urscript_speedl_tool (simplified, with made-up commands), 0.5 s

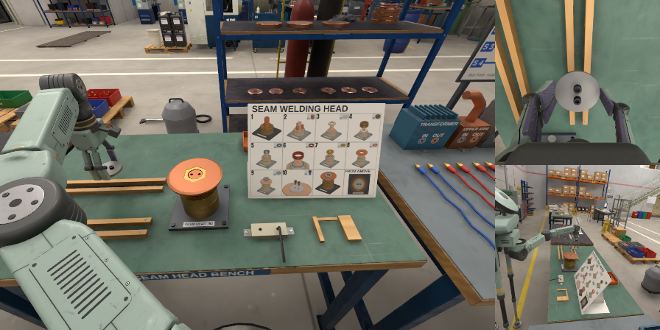R -441 434 509, 0 100 0, -4 0 100, 75. Base. Head -4 40. Camera 537, 0 64 77, 100 0 0

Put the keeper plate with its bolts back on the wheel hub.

speedl(in_tool([-0.188, -0.075, -0.136, 0.00, 0.00, 0.00]), a=5)
rq_move(116)
set_base([0.000, 0.000, 0.000])
set_head([0.00, 0.00])
